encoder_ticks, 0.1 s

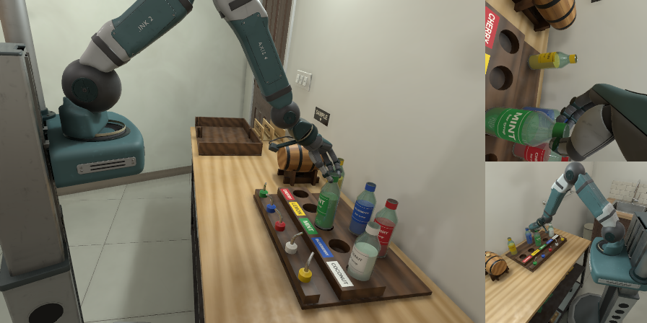R joints 23 38 112 -22 -54, 617 -255 207, 19 -60 -78, 96 29 0, 21, tips 16 26 124, 24 63 126, 6 62 125. Torso joints 781. Base. Camera -22 -701 540, 53 75 -39, 83 -55 8
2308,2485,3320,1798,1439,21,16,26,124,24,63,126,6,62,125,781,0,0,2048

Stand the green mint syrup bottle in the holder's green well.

2308,2489,3322,1792,1439,6,15,43,119,22,53,123,6,53,121,781,0,0,2048
